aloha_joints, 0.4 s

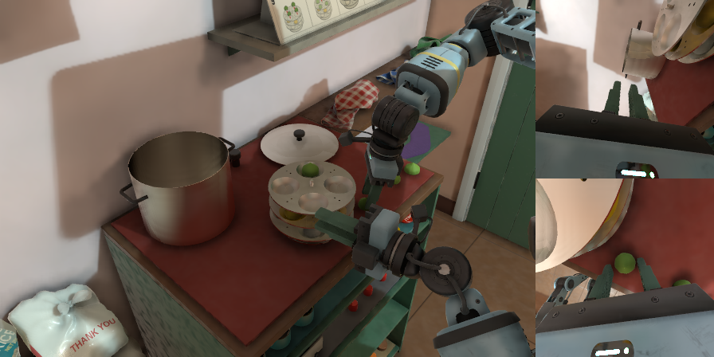R joints 88 72 -101 127 59 -64 47, 361 -315 40, 15 5 -99, 26 -96 -1, 43. L joints 16 2 -54 119 -59 -44 -41, 413 -59 181, 95 -31 -1, -1 1 -100, 16. Torso joints 469. Base. Camera 305 495 699, 28 -75 -60, -95 -32 -4
[0.282, 0.033, -0.946, 2.078, -1.025, -0.765, -0.711, 0.14, 1.544, 1.257, -1.761, 2.220, 1.033, -1.111, 0.825, 0.39, 0.469, 0.000, 0.000, 0.000]

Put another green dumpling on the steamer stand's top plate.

[0.283, 0.033, -0.946, 2.077, -1.025, -0.765, -0.711, 0.14, 1.516, 1.235, -1.769, 2.184, 1.010, -1.083, 0.827, 0.33, 0.469, 0.000, 0.000, 0.000]
